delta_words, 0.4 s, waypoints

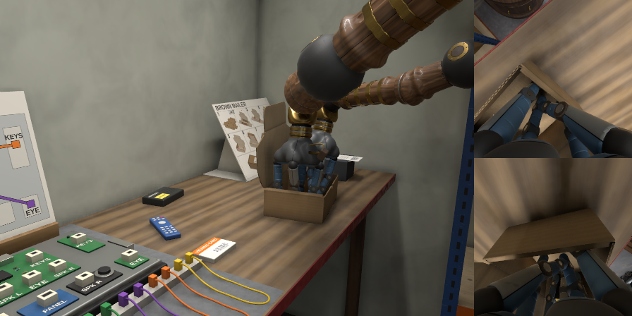R 222 365 1198, -23 95 -22, 15 -19 -97, 0, tips 0 27 161, 28 10 188, -1 35 190, -32 4 190. L 159 362 1040, -7 98 -17, -37 -18 -91, 0, tips 0 -28 160, 35 -10 190, -1 -37 191, -34 -9 190. Base. Camera 401, 0 22 98, 100 -1 0

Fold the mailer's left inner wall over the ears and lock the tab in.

R right 4 down 15 away 1 tipaway 1 ccw 1t500503497i549459500m500497499r500500500 L left 4 down 1 near 9 tipnear 1t500498498i506511500m500503499r505511499 B500500500
